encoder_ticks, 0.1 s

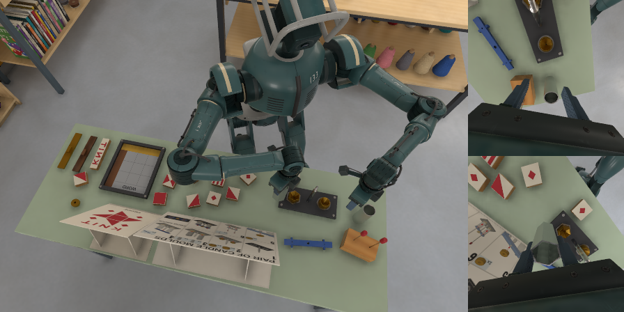R joints 100 38 -95 120 -83 88 -126, 366 -112 942, 0 -1 -100, -46 89 -1, 43. L joints 90 29 -84 94 89 -96 94, 484 106 948, 3 1 -100, -49 87 0, 65. Torso joints 345. Base. Camera 683 -372 1890, -45 13 -88, 30 95 -1
3185,2481,969,3418,1105,3045,620,43,3076,2381,1094,3113,3057,954,3116,65,345,0,0,2048

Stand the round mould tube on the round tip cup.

3171,2364,964,3346,1098,3024,635,33,3054,2419,1093,3038,3050,969,3003,65,345,0,0,2048
